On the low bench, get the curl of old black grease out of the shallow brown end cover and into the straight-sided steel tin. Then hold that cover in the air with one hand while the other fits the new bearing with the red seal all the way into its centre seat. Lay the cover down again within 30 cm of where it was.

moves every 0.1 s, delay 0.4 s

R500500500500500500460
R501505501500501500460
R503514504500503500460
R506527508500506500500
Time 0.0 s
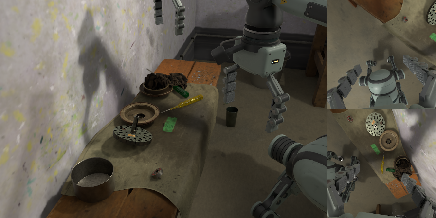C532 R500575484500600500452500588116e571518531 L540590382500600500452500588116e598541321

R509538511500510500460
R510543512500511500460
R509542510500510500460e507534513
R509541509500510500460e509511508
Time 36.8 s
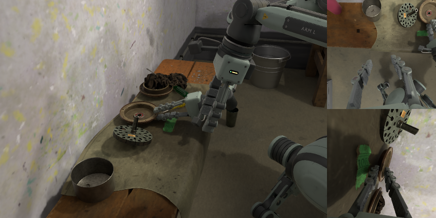C532 R492648475409534523467406509018e569581530 L521598394473596502504499600058e594544328

R515492497
R520487495
R521478495
R519469495500500500540
R516464496
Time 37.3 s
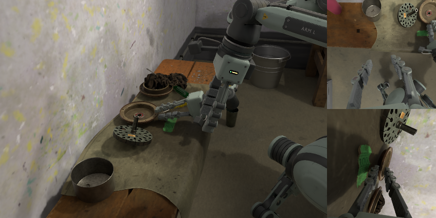C532 R495647474409535523467406509018e569581531 L521598394473596502504499600058e594544328

R513463497
R509469498
R506478498
R503489499
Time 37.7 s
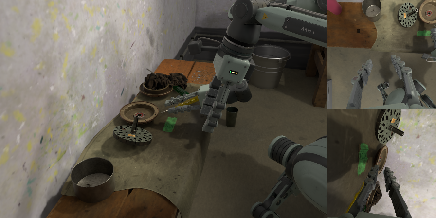C532 R504635472409535522466406509018e570574534 L521598394473596502504499600058e594544328

R500496500
hold
hold
hold
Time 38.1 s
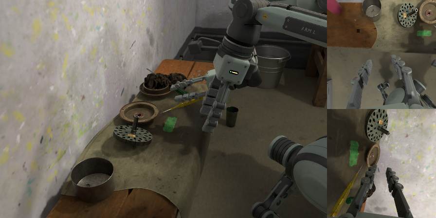C532 R509623471409535522466406509050e571569536 L521598394473596502504499600058e594544328

R500500500
hold
hold
hold
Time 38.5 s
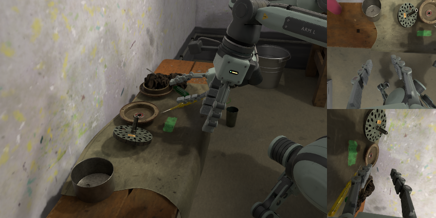C532 R508623471409535522466406509058e570569535 L521598394473596502504499600058e594544328

hold
hold
hold
hold
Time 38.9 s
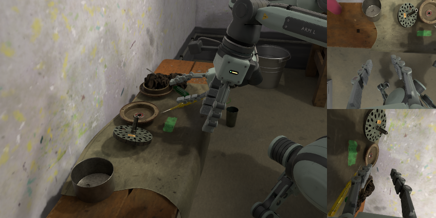C532 R508623471409535522466406509058e570569535 L521598394473596502504499600058e594544328

hold
hold
hold
hold
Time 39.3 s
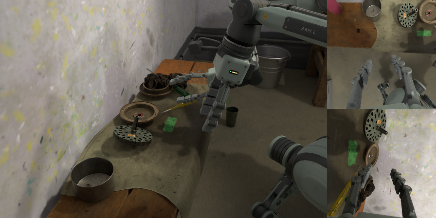C532 R508623471409535522466406509058e570569535 L521598394473596502504499600058e594544328

done
